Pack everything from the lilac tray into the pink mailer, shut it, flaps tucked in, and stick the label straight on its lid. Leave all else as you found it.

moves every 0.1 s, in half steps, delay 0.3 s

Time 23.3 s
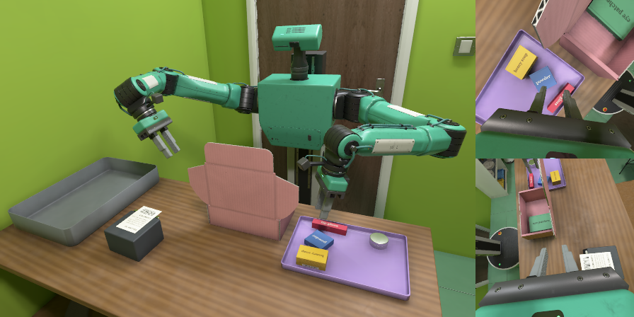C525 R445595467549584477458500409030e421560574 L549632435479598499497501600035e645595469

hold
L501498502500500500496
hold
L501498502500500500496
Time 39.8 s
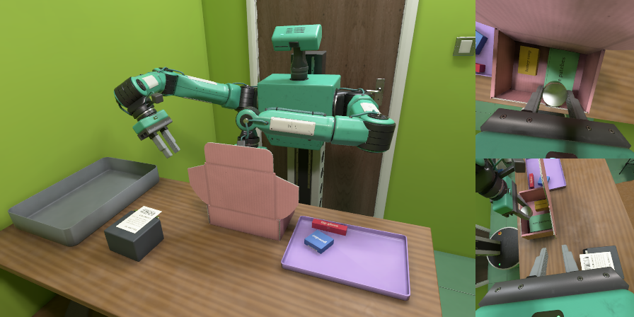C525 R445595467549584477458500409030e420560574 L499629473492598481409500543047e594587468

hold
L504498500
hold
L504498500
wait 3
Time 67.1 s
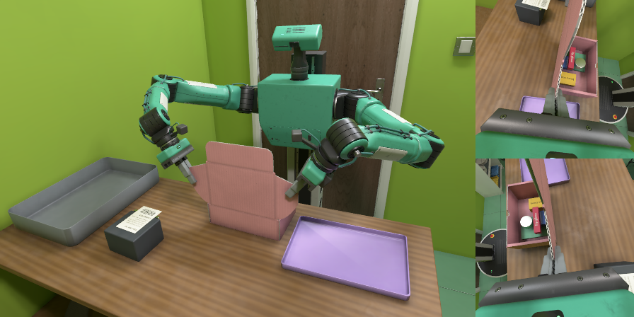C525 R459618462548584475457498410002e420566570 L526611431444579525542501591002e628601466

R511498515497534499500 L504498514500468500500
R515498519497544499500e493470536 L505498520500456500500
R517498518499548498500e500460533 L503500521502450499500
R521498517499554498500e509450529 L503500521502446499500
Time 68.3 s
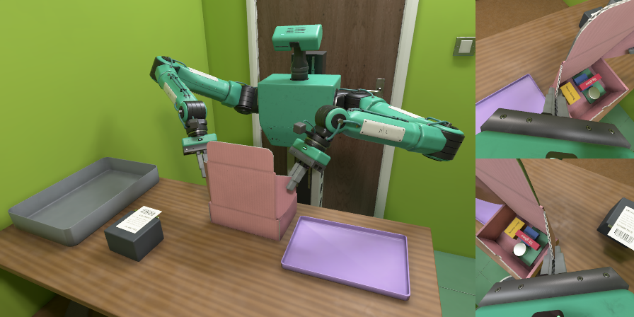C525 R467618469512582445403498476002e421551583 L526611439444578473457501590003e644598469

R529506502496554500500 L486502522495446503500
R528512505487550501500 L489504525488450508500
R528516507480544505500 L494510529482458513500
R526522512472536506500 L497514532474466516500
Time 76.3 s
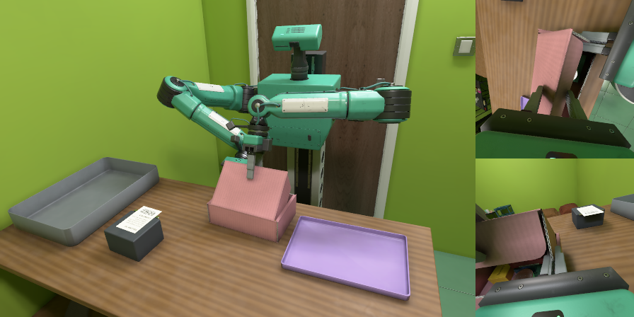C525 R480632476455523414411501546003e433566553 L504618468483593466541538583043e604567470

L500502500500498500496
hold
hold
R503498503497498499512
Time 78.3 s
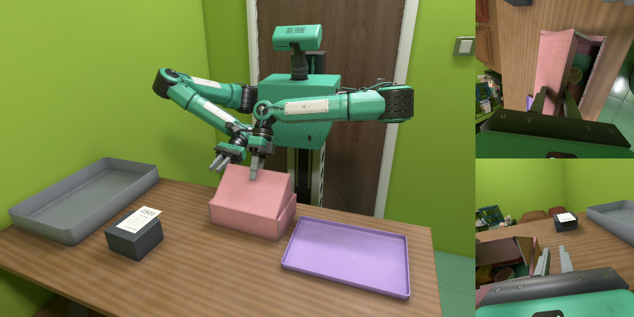C525 R468625495445523420417492555020e427560564 L505623470475583450537556574034e606567470

R455490465534474541500e460532560 L509520514511500495500
R455490465534474541503e467534553 L512516521540500482530
R457492465534474541500e475528542 L513512523553498476500
R457492465536476541503e488508527 L514510525552498474518
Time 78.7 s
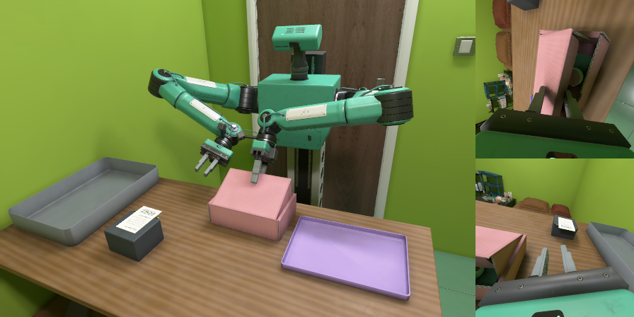C525 R458623487451529418417456534026e417563578 L506628472470574440533567567048e605568470

R455490465536476541500e491500524 L515510528546500476500
R456488467534474541503e499490516 L515510528540502482510
R454492468534474541500e500494509 L514514526533500485500
R456492467534474541503e504488500 L509516520527500487500
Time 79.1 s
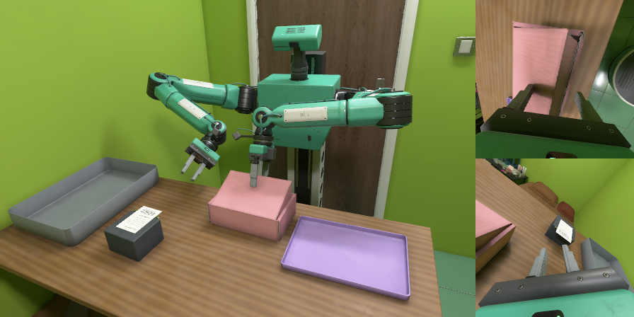C525 R448622480456538418431428504032e412567588 L508630477486594469541534585087e605571469

R456494467534476541500e504494494 L506518513520500491500
R461498467534476540500e504504485 L503518507513500494500
R464516464523484527500e499522478 L504518505509500496500
R466528460511492515500 L503514503
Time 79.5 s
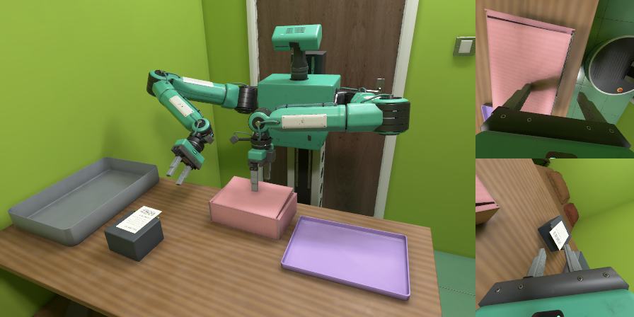C525 R437620472459546421458414472038e412565591 L510633481496599491544510589097e604575468

R477528469 L503508501504500498500
R490518483
R499508494
hold
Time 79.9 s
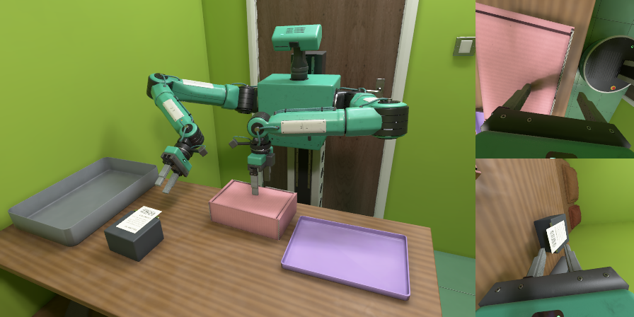C525 R429624464458550424476413456038e412568587 L510636482498600495544505590096e603577468

hold
hold
L507476492504500498496
L513448476504500498468
L529442438504500498500e531478501
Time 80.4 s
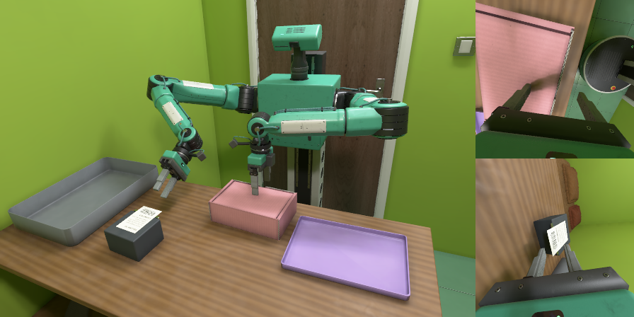C525 R429626463458550424476413456038e412569585 L510636482497600495544505590096e603577468

L544456405504500498464e541488499
L555466385504500498500e545498497
R501502497 L554470383504500498475e539502498
R485520483 L546474399
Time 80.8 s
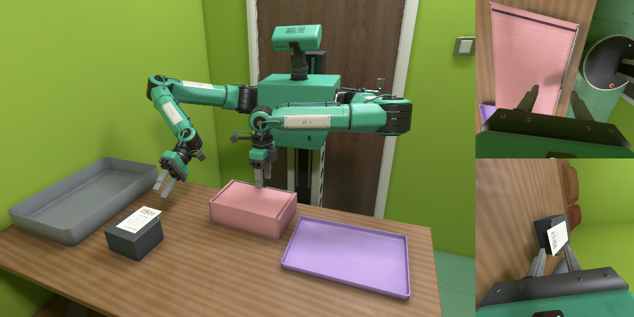C525 R429626463458550424476413456038e412569585 L513628475498600497544503590064e606574468

R470538468 L537478422502500499496
R468530460 L523486450
R475510461500500500462 L513492472
R486496475 L507494490
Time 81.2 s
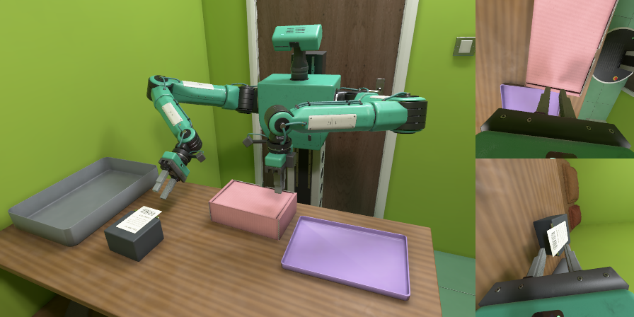C525 R427628461458550424476413456038e412570584 L524622451499600500544501590018e615574467

L504496500
hold
hold
hold
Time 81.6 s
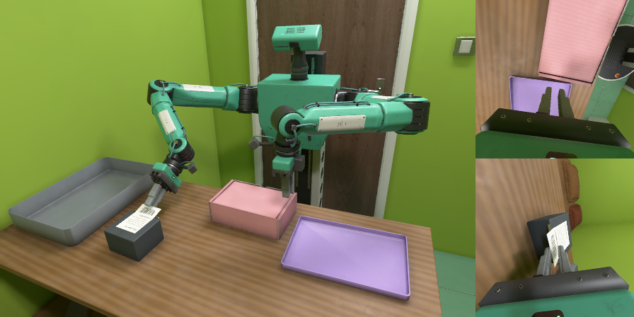C525 R422632453458550424476413456004e414573579 L527620444500600500544500590014e616574467

hold
R503472503
R504442505e508468503
R511416506e510452508
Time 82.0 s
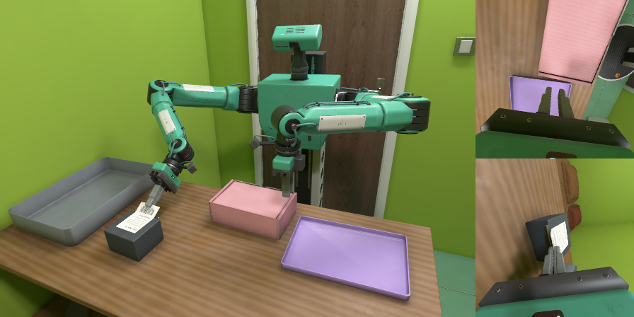C525 R422632453458549424476413457000e414573579 L527620444500600500544500590014e616574467

R526412508e513454505 L503496503
R553438511e515464495
R582472515e518476481
R602492517e519484469
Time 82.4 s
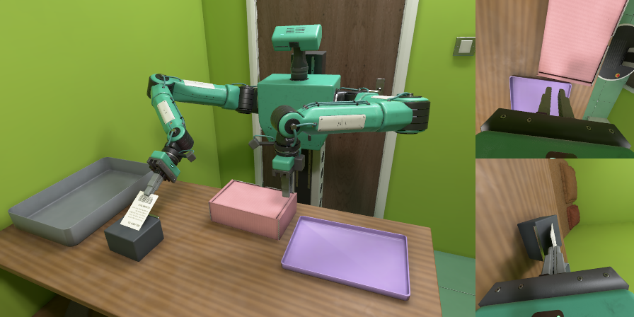C525 R422622453458550424476413457000e415567581 L527620444500600500544500590014e616574467

R612496519500498500500e524486460
R616500522e530484455
R616500522e535484451
R616500522e540484444
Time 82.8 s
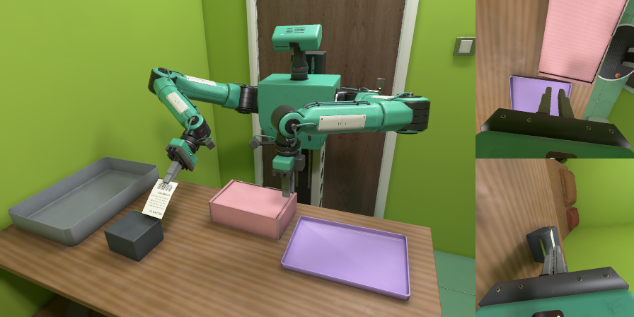C525 R441614456458550424476413456000e418561578 L527620444500600500544500590014e616574467

R616502522e546484442
R616502522e551484439
R613500521
R613500521
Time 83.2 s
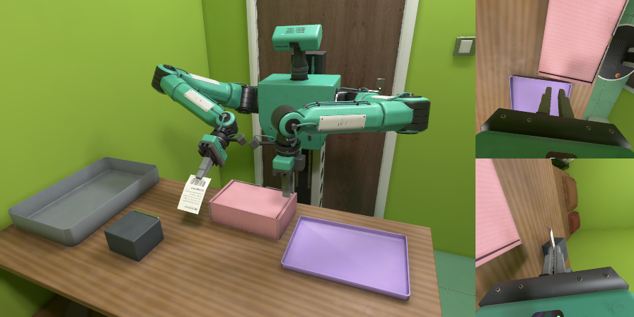C525 R465614461459550424476413456000e425557569 L527620444500600500544500590014e616574467

R611502521
R599500518e564490444
R582500515e557490456
R554498512
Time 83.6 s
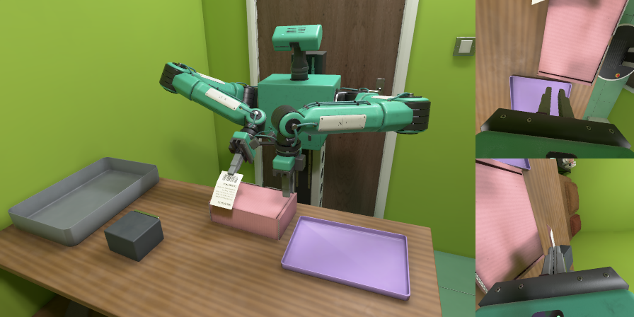C525 R490615465459550424476413456000e436554556 L527620444500600500544500590014e616574467

R530500508
R511498504
hold
hold
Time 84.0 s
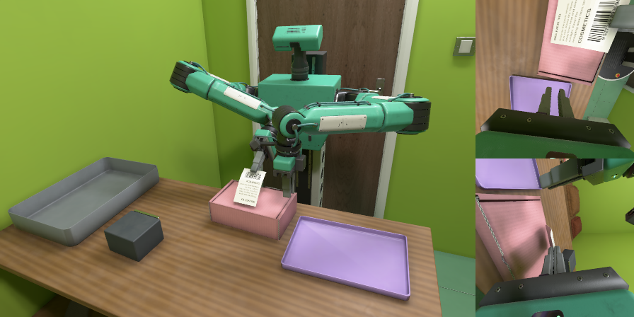C525 R505615468459550424476413456000e448552547 L527620444500600500544500590014e616574467

hold
hold
R497498503
hold
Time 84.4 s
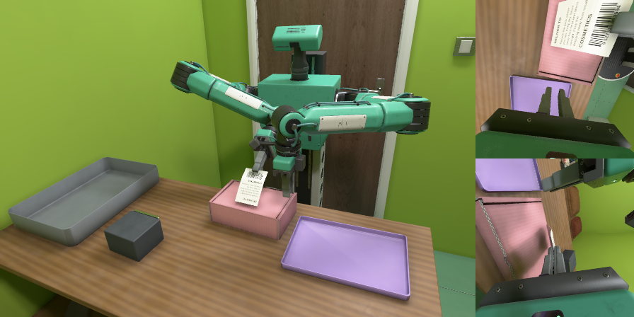C525 R506615468459550424476413456000e449552546 L527620444500600500544500590014e616574467

hold
hold
R501516502 L472502515
R502532504 L440508528499502498500e440498503
R502538508 L416512537499504498500e419498506
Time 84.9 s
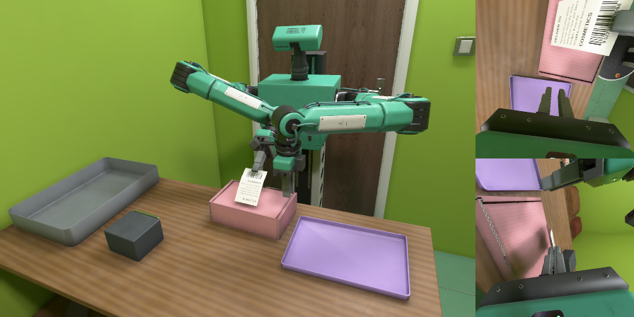C525 R506615468459550424476413456000e449552546 L527620444500600500544500590014e616574467

R502534514 L409510542e414504509
R508530518 L408512544500504500500e409506513
R511530519 L415516541
R509530516 L439530530498502501500
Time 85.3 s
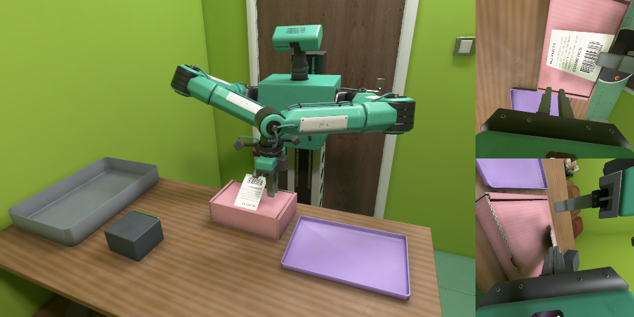C525 R506622469459550424476413456000e449555544 L514622449500600500546500589014e606574468

R505528511 L466542518
R503522507 L489538505
R503518503 L499526503
L501522502
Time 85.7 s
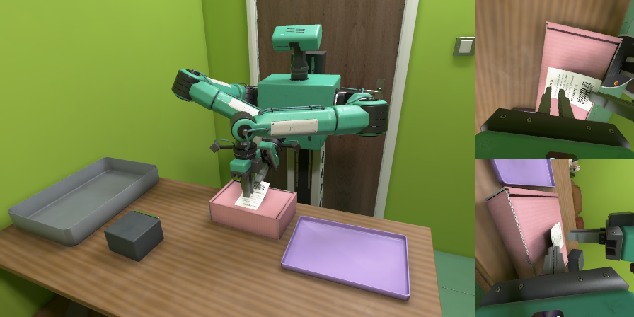C525 R508628472459550423476413456000e451558541 L498628456501600500547500588014e590576471

L501522502
R502498504 L503516501
hold
hold
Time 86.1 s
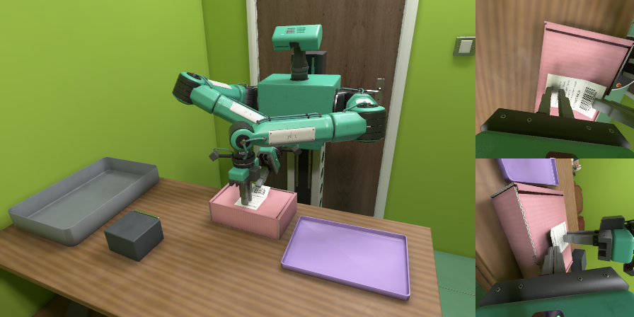C525 R508632473459550424476413456000e451561540 L497634456500600500547500588014e589580470

R501498502
hold
hold
hold
R501498502500500500515
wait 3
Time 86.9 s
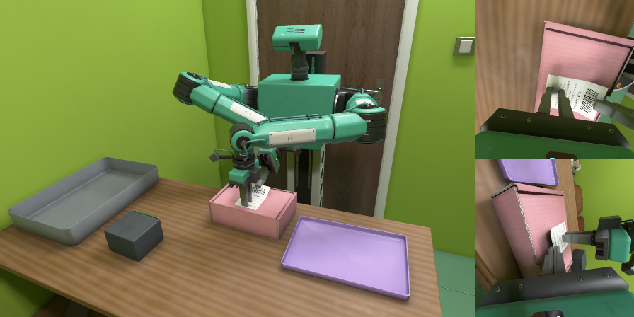C525 R508632473459550424476413456000e451561540 L497634456500600500547500588014e589580470

R505494511 L504502505
R515482528 L508490512
R518470544502500499500 L514482526
R504466551504500498503 L525486546
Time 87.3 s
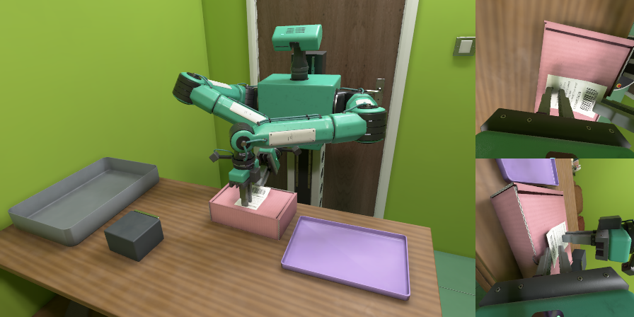C525 R508632472459550424476413456015e451561540 L497634456500600500547500588014e589580470

R472470555507504497508 L528500551
R430478554513508494500e431482565 L516518530
R402480554516508491506e407486594 L504522509
R389482555516508488500e400494612 L499514503
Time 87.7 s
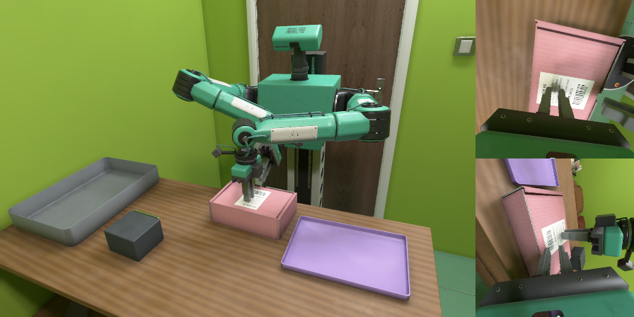C525 R510627480460551424475414455018e450558542 L500632461500600499547500588014e592579469

R389480555516510488506e405502619 L499502507
R393480554517510490500e415508623 L503490512
R400482550517508490504e430512620 L511482524
R417484545514508491500 L524486542
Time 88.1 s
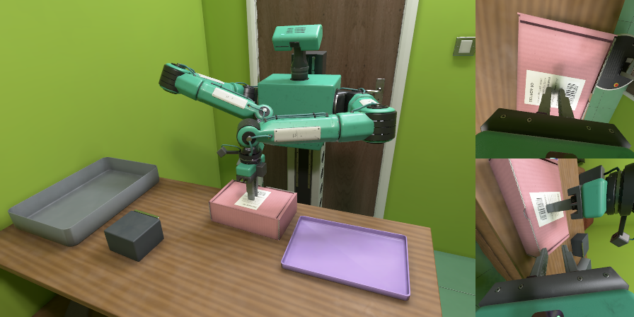C525 R491622491459561432468421448029e432554560 L502635465500600499547501588014e595580469

R439486535511506495500 L527500549e521494497
R464490521507504497500 L518516529e510502498
R483494510 L508520507
R495498503 L502514499
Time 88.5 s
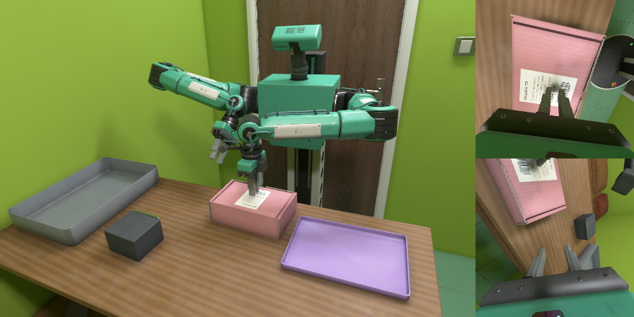C525 R470619502461572443458430442039e417557585 L504633470500600499547500588014e597579468

hold
hold
hold
hold
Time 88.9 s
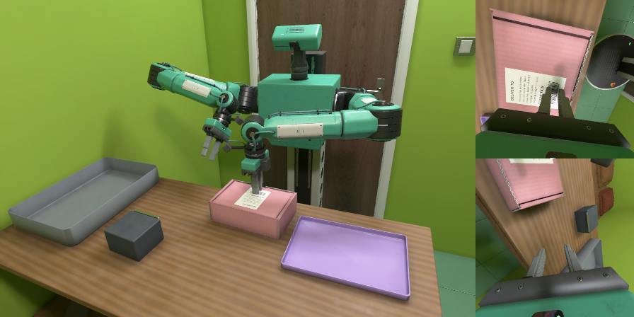C525 R464618505461574446456433440039e414558592 L506635474500600499547501588014e599579468

R504498498
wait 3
L504472498
L507438497500500500504
R503498501 L527418487
